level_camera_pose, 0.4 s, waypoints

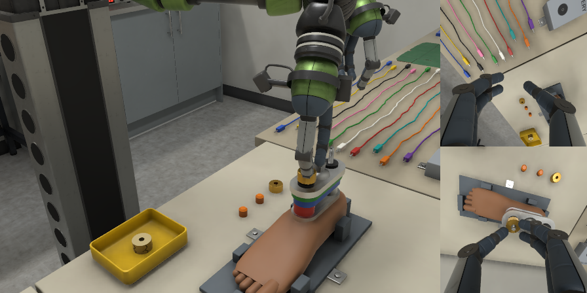R 119 300 516, 2 100 5, 38 -5 92, 16, tips 0 -17 146, 12 16 147, -12 16 147. L 262 273 798, 0 100 0, 28 0 -96, 33, tips 0 25 145, 12 -24 147, -12 -25 147. Base. Camera 464, -2 47 88, 100 4 0
R530575379502600505538495592016t500500500i500500500m500500500 L565568450500600500528500404033t500500500i500500500m500500500 B500500500

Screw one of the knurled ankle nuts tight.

R530575379497600503439496579012t500502500i500498501m500498501 L565568449500600500528500404033t500501500
